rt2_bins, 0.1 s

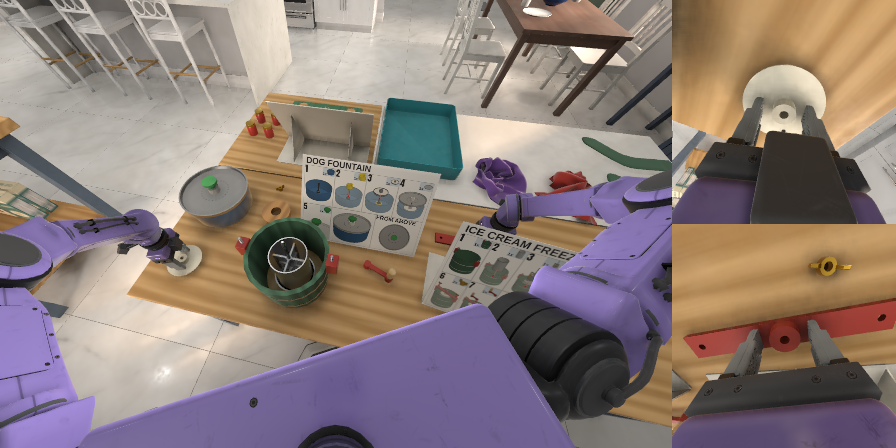R 336 -615 25, 0 1 -100, -50 -86 0, 64. L 565 403 26, 0 0 -100, -99 13 0, 56. Base. Head -16 58. Camera 117 -19 738, 52 -15 -84, -28 -96 0

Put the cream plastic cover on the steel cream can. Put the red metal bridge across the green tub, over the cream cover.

0 128 128 128 128 128 128 190 128 128 128 128 128 128 210 128 128 128 128 128
